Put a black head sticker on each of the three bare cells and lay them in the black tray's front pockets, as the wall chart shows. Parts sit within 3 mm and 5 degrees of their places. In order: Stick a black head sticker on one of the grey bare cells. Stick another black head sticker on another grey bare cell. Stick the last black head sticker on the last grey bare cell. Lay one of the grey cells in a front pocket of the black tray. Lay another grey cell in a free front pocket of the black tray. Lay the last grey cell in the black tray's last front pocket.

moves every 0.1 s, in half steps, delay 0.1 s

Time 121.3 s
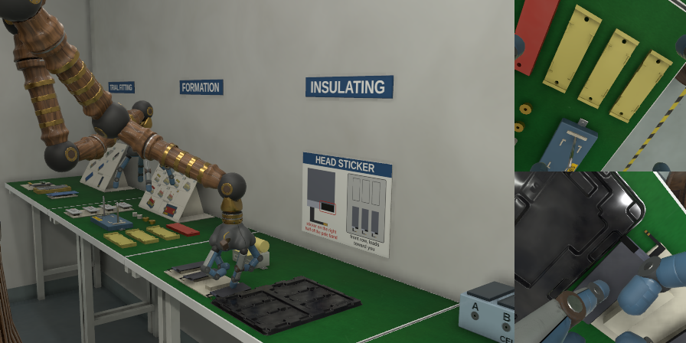C507 R486628636500600500442500581015t500500679i534500632m500534632r466500632e394511659 L392580788500600500534500406195t500610679i610500679m500390679r390500679e341543702

R498514499
R499512497
R496512498
Rt500498501
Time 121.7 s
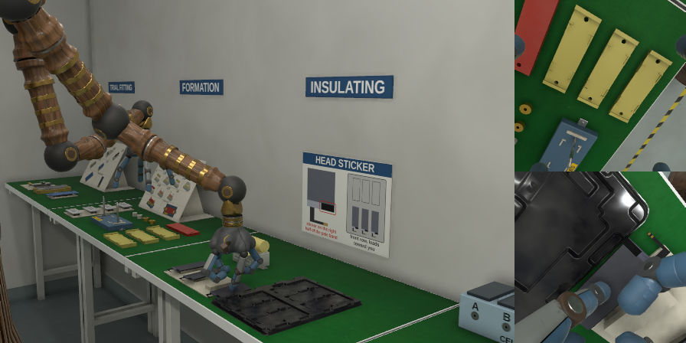C507 R486630636501600500442501581012t500503678i534500632m500534632r466500632e395512657 L392580787500600500534500406195t500610679i610500679m500390679r390500679e342543702

hold
Rt500496502
Rt500495502
R495510502
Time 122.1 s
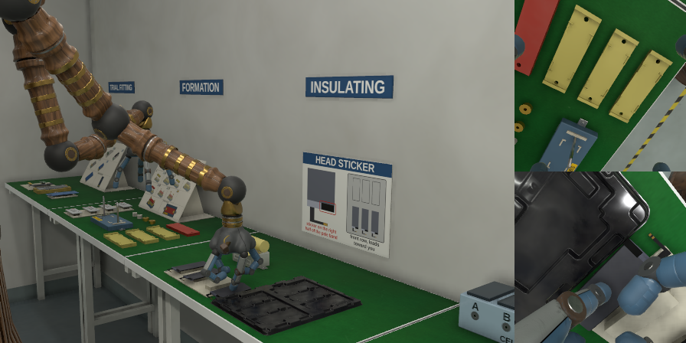C507 R486630636501600500442501581012t500503677i534500632m500534632r466500632e395512657 L392580787500600500534500406195t500610679i610500679m500390679r390500679e342543702

Rt500494503
R500508504
R505504509
R513504515
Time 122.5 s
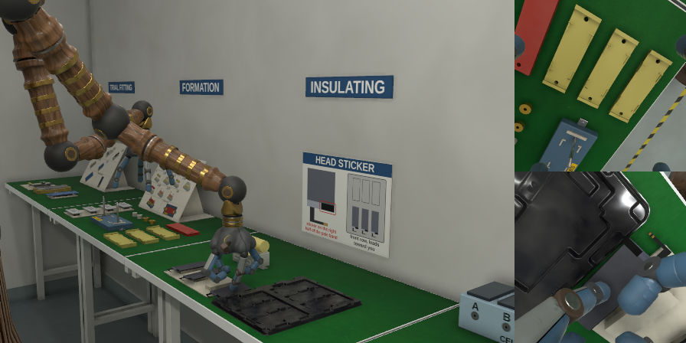C507 R487629637501600500442501581014t500501678i534500632m500534632r466500632e396512657 L392580787500600500534500406195t500610679i610500679m500390679r390500679e342543702

R521504518t500495503e528492495
R522504519e531490494
R522504519e530492491
R522506519
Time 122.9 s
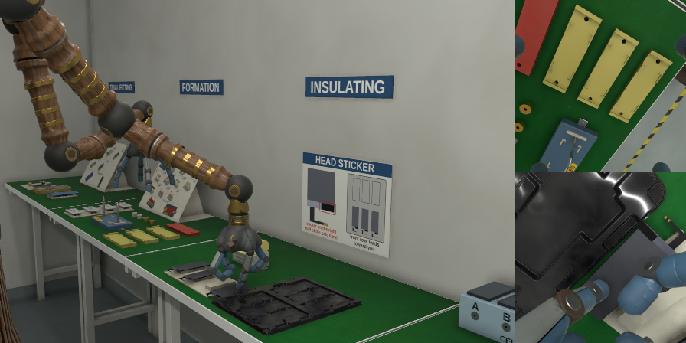C507 R492629641500600500442500581015t500499679i534500632m500534632r466500632e401510657 L392580787500600500534500406195t500610679i610500679m500390679r390500679e342543702

R521506518
R514504513
hold
hold
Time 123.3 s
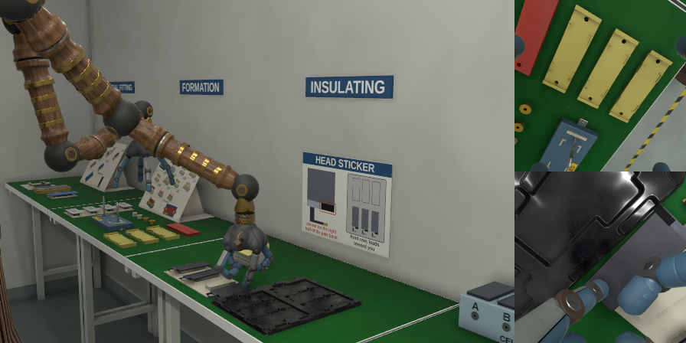C507 R495629643500600499442501581016t500499679i534500632m500534632r466500632e404509656 L392580787500600500534500406195t500610679i610500679m500390679r390500679e342543702

R497506501
Rt500498501
R497502501498504499500
R497500501496508500500
R497494501490516498500
